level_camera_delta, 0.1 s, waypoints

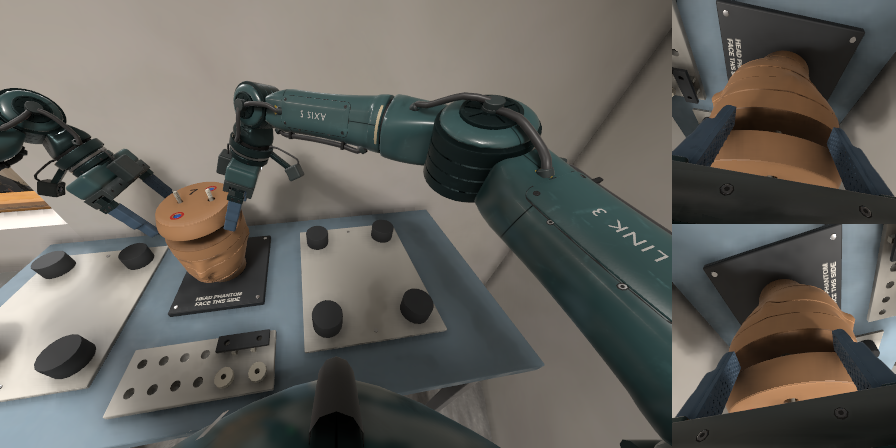R -203 274 373, -42 91 -4, 10 0 -100, 91. L -349 277 360, 46 89 5, -10 -1 99, 90. Base. Head 0 40. Camera 458, 0 65 76, 100 0 0

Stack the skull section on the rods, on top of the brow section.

R496520498500500502499 L506519498500501499499 B500500500 E498498
